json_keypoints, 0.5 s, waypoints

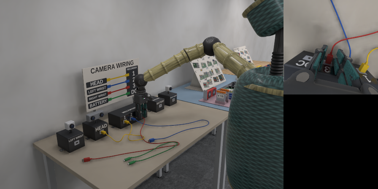R 843 -173 880, 2 0 -100, 5 100 1, 31. Base. Camera -122 969 1485, 61 -73 -30, -77 -63 -3
{"arm": {"points": [840.4, -173.9, 1000.4, 841.9, -198.8, 880.2, 844.5, -147.7, 880.5]}, "base": [0.0, 0.0, 0.000]}

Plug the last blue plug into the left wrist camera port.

{"arm": {"points": [777.4, -137.7, 1032.4, 784.7, -161.4, 912.2, 772.7, -111.6, 912.6]}, "base": [0.3, 0.0, 0.000]}
